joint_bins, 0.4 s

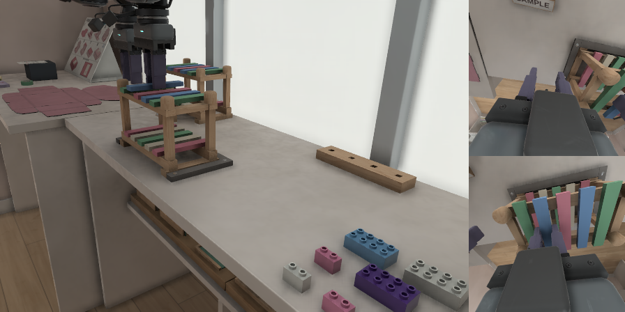R joints -4 7 -57 101 6 -93 51, 233 39 159, 0 0 -100, 0 -100 0, 21. L joints -30 3 -4 115 -10 -86 15, 253 217 142, 0 0 -100, 0 -100 0, 40. Torso joints 697. Base. Camera -133 -715 308, 58 73 -36, 79 -61 2

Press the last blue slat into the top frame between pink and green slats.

128 128 129 123 128 133 127 0 128 128 128 128 128 128 128 111 128 128 128 128
